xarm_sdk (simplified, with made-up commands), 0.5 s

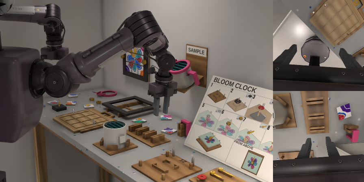R 412 -491 135, 5 8 -100, 76 -65 -1, 36. L 512 -14 233, 0 0 -100, 0 -100 0, 110. Base. Camera -1056 -717 652, 94 21 -28, 21 -98 0
right.set_servo_cartesian([412.1, -491.0, 134.6, -179.5, -5.3, 49.3])
right.set_gripper_position(281)
left.set_servo_cartesian([512.1, -14.0, 232.7, -179.9, 0.0, 0.0])
left.set_gripper_position(850)
base.move(0.0, 0.0, 0.0)

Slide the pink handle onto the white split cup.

right.set_servo_cartesian([485.7, -586.1, 105.1, -180.1, -9.6, 49.6])
left.set_servo_cartesian([512.9, -14.1, 232.4, -179.9, 0.0, 0.0])
base.move(0.3, 0.1, 0.0)
